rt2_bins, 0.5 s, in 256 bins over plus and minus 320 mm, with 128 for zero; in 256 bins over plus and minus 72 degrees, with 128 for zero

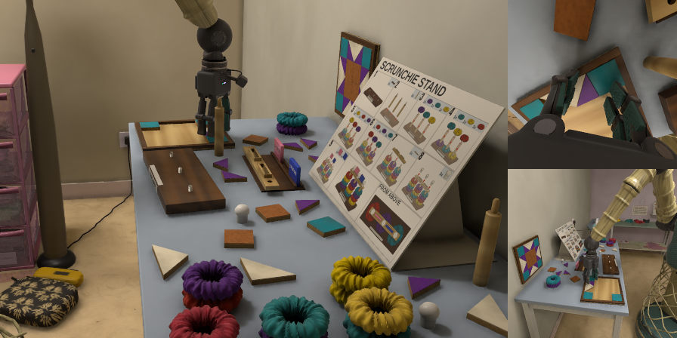R 719 -288 40, 0 0 -100, -99 -10 0, 55. Base. Camera -401 -1176 474, 77 52 -36, 57 -82 3

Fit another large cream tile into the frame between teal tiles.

0 128 128 172 128 128 128 129 128 128 128
